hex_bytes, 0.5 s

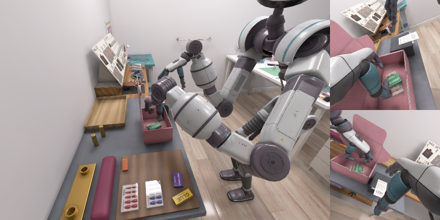R 45 393 899, -5 99 -12, -99 -6 -15, 119, tips 21 -14 152, 30 130 154, 6 130 155. L -60 488 701, -2 100 3, 60 3 -80, 29, tips 24 -24 133, 25 -92 135, 9 -55 92. Base. Camera 1375, 0 54 84, 100 0 0

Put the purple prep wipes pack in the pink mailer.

8008008008008008000008008008008008008008008008007ED85377C8028007D0C0380080080080080080080080280E800800800
